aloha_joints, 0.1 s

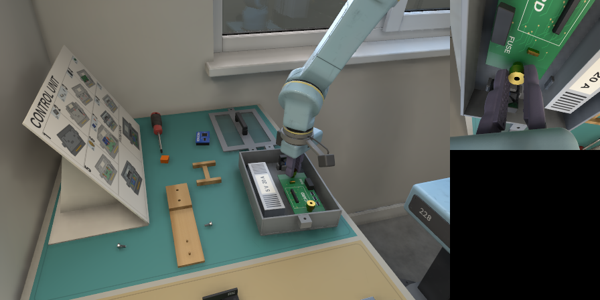R joints 24 35 -6 121 2 29 18, 439 -207 45, 0 1 -100, 88 47 0, 16. Torso joints 515. Base. Camera 739 308 495, -21 -80 -57, -97 25 1
[0.425, 0.613, -0.101, 2.106, 0.030, 0.500, 0.305, 0.22, 0.515, 0.000, 0.000, 0.000]

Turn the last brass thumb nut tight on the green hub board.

[0.328, 0.630, -0.237, 2.098, 0.193, 0.524, 0.640, 0.00, 0.515, 0.000, 0.000, 0.000]
